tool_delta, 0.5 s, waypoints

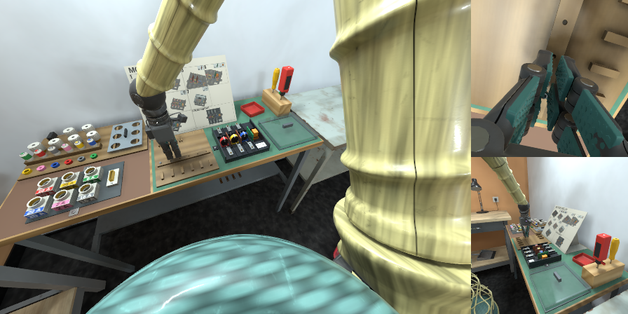R -236 429 411, 0 100 0, 37 0 -93, 8. Camera 482, 0 74 67, 100 0 0

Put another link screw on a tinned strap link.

R582480464500500500492
